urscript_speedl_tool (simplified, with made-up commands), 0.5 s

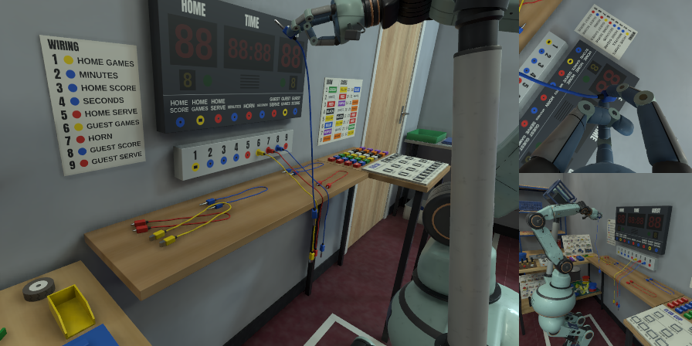R 74 -93 723, -94 29 19, -28 -96 7, 21, tips 0 28 103, 13 4 146, -13 5 146. Base. Camera 1262, 1 32 95, 100 -5 0

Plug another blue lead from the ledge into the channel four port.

speedl(in_tool([-0.125, -0.234, 0.030, 0.66, -0.55, 0.29]), a=5)
rq_move(244)
set_thumb([0.000, 0.000, 0.000])
set_index([0.000, 0.000, 0.000])
set_middle([0.000, 0.000, 0.000])
set_base([0.000, 0.000, 0.000])
